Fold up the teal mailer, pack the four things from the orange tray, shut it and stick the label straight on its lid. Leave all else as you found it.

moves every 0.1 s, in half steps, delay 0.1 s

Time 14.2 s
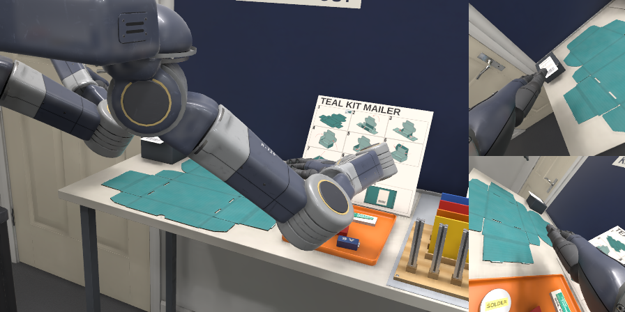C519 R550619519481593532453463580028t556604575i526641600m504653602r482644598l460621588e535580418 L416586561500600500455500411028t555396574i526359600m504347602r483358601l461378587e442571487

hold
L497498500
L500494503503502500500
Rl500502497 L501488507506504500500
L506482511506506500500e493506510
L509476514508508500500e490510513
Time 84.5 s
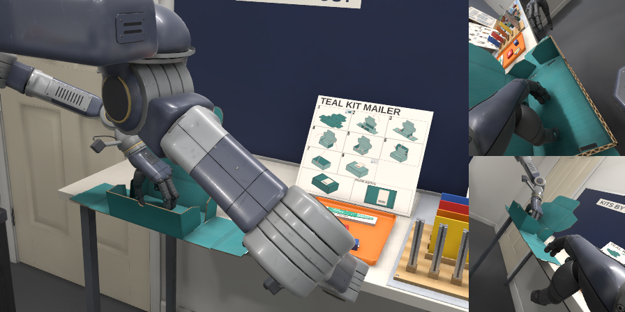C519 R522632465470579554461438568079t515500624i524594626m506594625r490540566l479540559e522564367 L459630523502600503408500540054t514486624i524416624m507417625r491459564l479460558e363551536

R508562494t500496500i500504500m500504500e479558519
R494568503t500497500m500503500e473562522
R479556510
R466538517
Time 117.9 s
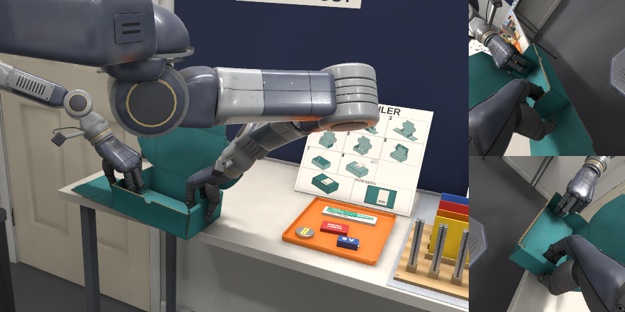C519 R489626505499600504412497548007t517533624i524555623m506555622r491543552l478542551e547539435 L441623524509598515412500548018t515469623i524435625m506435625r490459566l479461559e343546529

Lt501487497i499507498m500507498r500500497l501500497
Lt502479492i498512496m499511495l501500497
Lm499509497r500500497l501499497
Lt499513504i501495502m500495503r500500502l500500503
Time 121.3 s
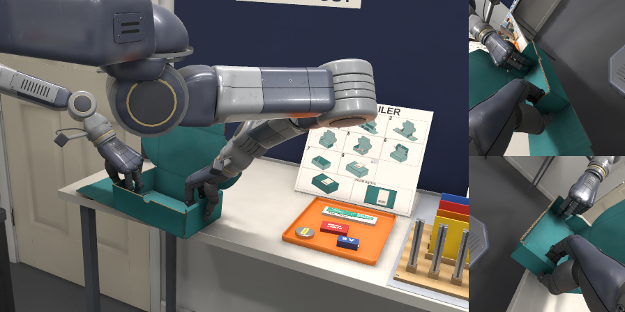C519 R488626506501600503412499547004t517534623i522553622m506552621r490543553l478542551e546538436 L441625527509598515414501550000t516457622i524445624m504445624r490458556l478458551e343549529

L499504493501496501500t505466479i496518491m501517490
L498504487501492501500t506465479i497519491m501518490
L497502483499492501500m501518489
L497502483499494501500
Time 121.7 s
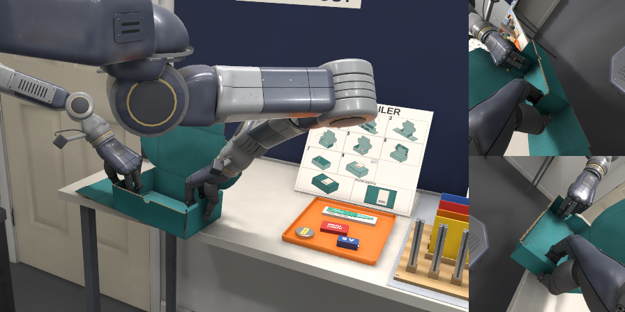C519 R489626506501600503412499547004t517533623i522553622m506552621r490543553l478542551e546538436 L441625526508598516412500547000t514457622i520445624m505446624r490457556l478458551e343548529

L496504484500496500500
hold
hold
L500502494499500501500
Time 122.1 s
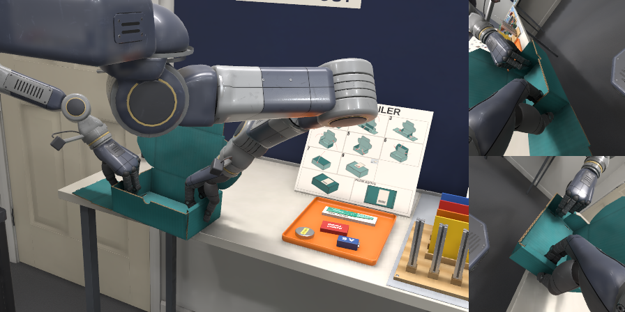C519 R489626505501600503412499547004t517533624i522552622m506552621r490543553l478542551e546538436 L440625525508598516411500545000t515457622i520445624m506446624r490457556l478458551e342547529

hold
Rt503538480i499490495m499492495r499500503
Rt502531486i500494497m500495497
Rt501523491i500498499m500499499
Rt500519494i500499500m501501500
Rt500516495i500501500m500501500
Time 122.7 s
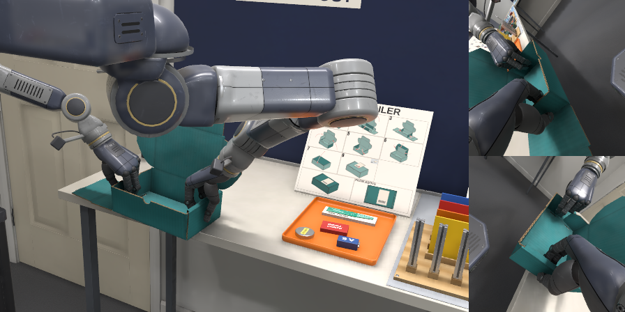C519 R489626505501600504412499547007t517532624i522554623m506554622r490543553l478542551e546538436 L440625524508598516411500545000t515457622i520445624m506446624r490457556l478458551e342547529

Rt500514496i500501501m500502501
R503526494t500513496
Rt499512497i500501501m500502501
Rt499511497 L500502497
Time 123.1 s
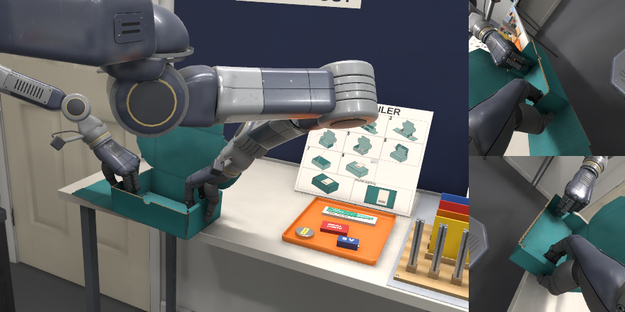C519 R488626505500600504412498547010t517531624i523556624m506556623r490543553l478542551e547538436 L440625524508598516411500545000t515457622i520445624m506446624r490457556l478458551e342547529

hold
Rt500510497
hold
Ri500500499 L501504499
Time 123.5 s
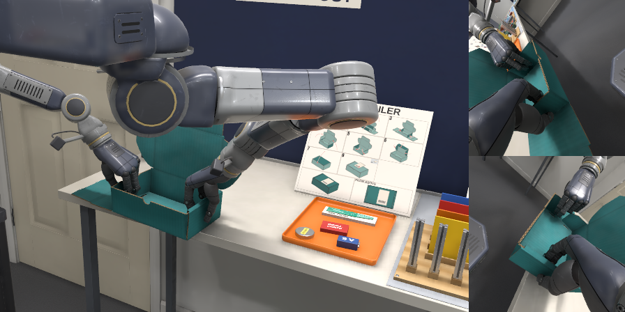C519 R488626505499600503412498548012t516530624i523557624m506557623r490543553l478542551e547539435 L440625524508598516411500545000t515457622i520445624m506446624r490457556l478458551e342547529

Rm500501501 L503506500
L504508501
Rt500510498 L503508503
Ri500499500 L504508504
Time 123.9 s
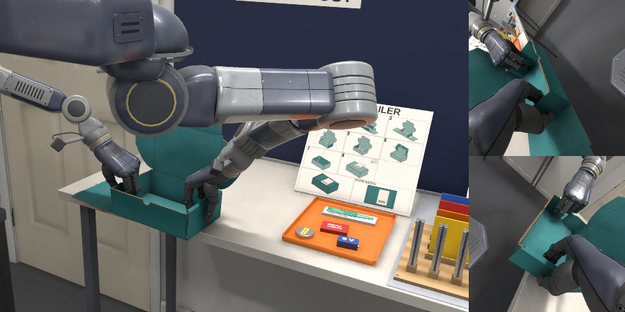C519 R488626506499600503412498547013t516530624i523558624m506558624r490543553l478542551e547539436 L440626524508598515411500545000t515457622i520445624m506446624r490457556l478458551e342548529

L504506504
hold
L503502500
hold
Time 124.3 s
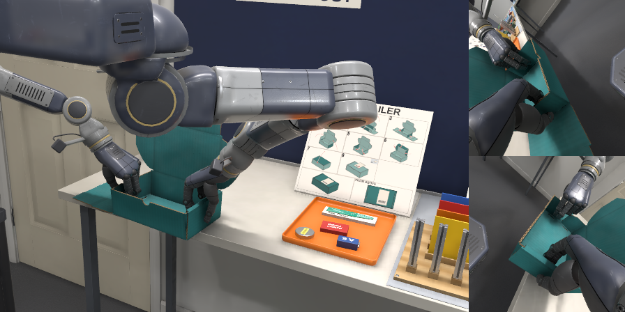C519 R488626506499600503412498547014t516530625i523558624m506558624r490543553l478542551e546539436 L440627525508598515411500545000t515457622i520445624m506446624r490457556l478458551e343548529

hold
L503504500
L504508501e504494504
L504510501t505465478i500518491m499517490e507498504
L504512501
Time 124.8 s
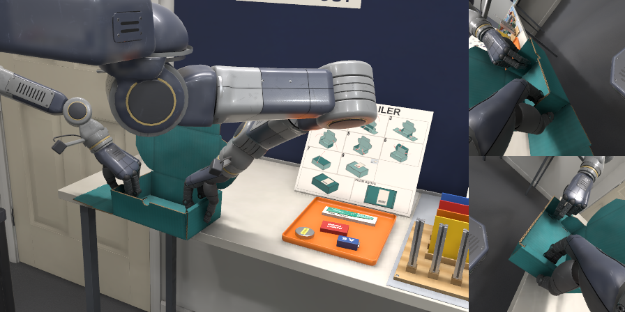C519 R488626506500600503412498547014t516529625i523559624m506559624r490543553l478542551e546539436 L440628525508598515411500545000t515457622i520445624m506446624r490457556l478458551e343548529

R507522493 L504510501
R507520493 L503508503i503519491
R507516493 L504508501
R507514493
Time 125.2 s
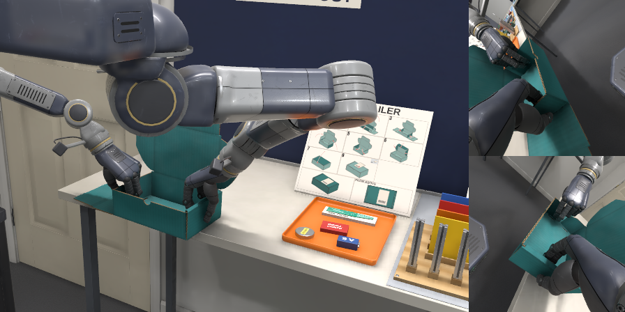C519 R488626506499600503412498547014t516530625i523559624m506559624r490543554l478542551e546539436 L441629526508598515411501545000t514457622i519446624m504445624r490457556l478458551e343549529

R506512494 Li499517492
R506510494
hold
Rm500499499
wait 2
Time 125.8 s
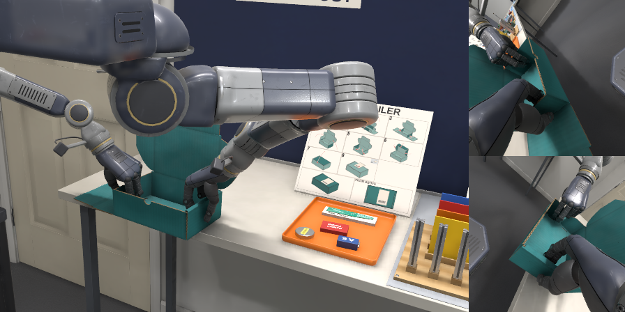C519 R488626505499600503412498547013t516530625i523559624m506559624r490544555l478542551e547539435 L441629526508598515411501545000t515457622i521446624m505445624r490457556l478458551e344549529

R506510494t501520494i499494498m500495498r500499502l501499501
Rt503533485i498487494m499488494r500499503
R503508494t505542477i497482492m499484491r500499502
R503506494
Rt505542477i498483493m499485492r500500501l500501499
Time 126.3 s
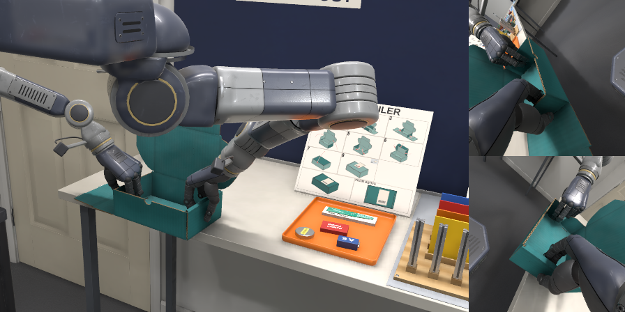C519 R489626505499600503412498547009t516532624i523557624m506556623r490543555l478541552e547539435 L441629526508598515411500545000t515457622i521446624m505445624r490457556l478458551e344549529

R501504496m499487493 Lt504465479m500518489
R501502496t505542477
R501500496t505542476i496489494m502491495
R500498497m500492496
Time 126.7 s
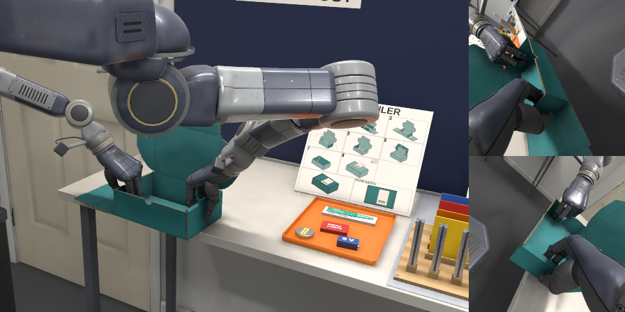C519 R489626505500600503412498547003t516533624i525552623m505551621r490544555l478542551e547538435 L441629526508598515411501545000t515457622i521445624m506445624r490457556l478458551e344549529

Rt505542476
R500496497
hold
Rr500499500
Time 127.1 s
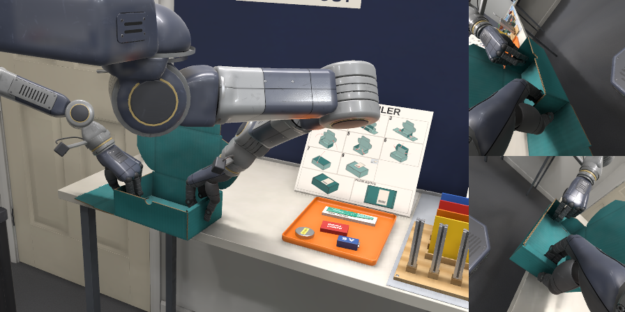C519 R489625505499600502412498547003t516533624i523552623m505552622r490544556l478542551e547538435 L441629526508598515411501545000t515457622i521445624m506445624r490457556l478458551e344549529

R499498499
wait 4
R499496499m500492496
hold
Rt505542476
R499498499
hold
Rt504539479i498490496m500494497
R499504499t503533484i499494497m500497498
